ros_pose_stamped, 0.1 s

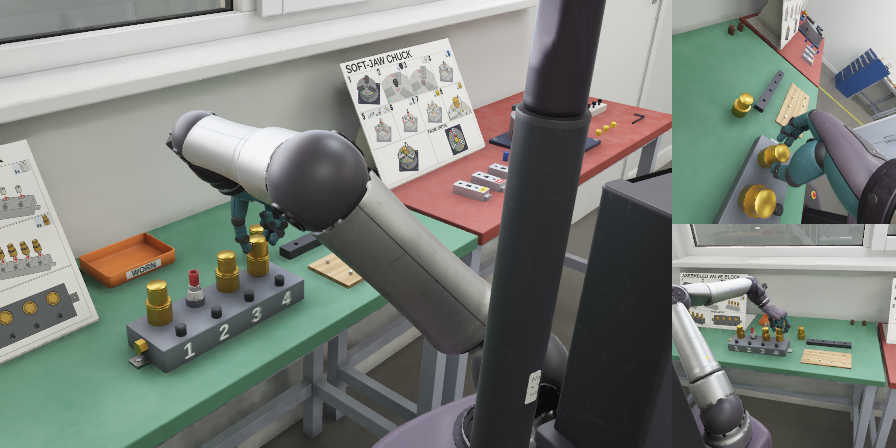R 544 117 102, 0 1 -100, 26 -97 -1, 33, tips 14 23 124, 24 71 125, 6 71 125, -10 41 61, -21 39 56. Base. Camera -397 541 644, 77 -47 -44, -51 -86 2
pose: {position: {x: 0.5442, y: 0.1169, z: 0.1020}, orientation: {x: -0.992, y: -0.129, z: 0.000, w: 0.003}}
gripper: {position: 0.0329}
thumb: {thumb_x: 0.0142, thumb_y: 0.0227, thumb_z: 0.1243}
index: {index_x: 0.0239, index_y: 0.0706, index_z: 0.1253}
middle: {middle_x: 0.0064, middle_y: 0.0706, middle_z: 0.1249}
ring: {ring_x: -0.0097, ring_y: 0.0405, ring_z: 0.0615}
little: {little_x: -0.0214, little_y: 0.0392, little_z: 0.0564}
base: {forward: 0.0000, left: 0.0000, turn_left: 0.000}

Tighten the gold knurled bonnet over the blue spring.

pose: {position: {x: 0.5440, y: 0.1182, z: 0.1013}, orientation: {x: -0.911, y: -0.413, z: 0.001, w: 0.003}}
gripper: {position: 0.0325}
thumb: {thumb_x: 0.0141, thumb_y: 0.0230, thumb_z: 0.1246}
index: {index_x: 0.0239, index_y: 0.0708, index_z: 0.1251}
middle: {middle_x: 0.0066, middle_y: 0.0707, middle_z: 0.1249}
ring: {ring_x: -0.0098, ring_y: 0.0392, ring_z: 0.0647}
little: {little_x: -0.0210, little_y: 0.0395, little_z: 0.0578}
base: {forward: 0.0001, left: -0.0001, turn_left: 0.000}
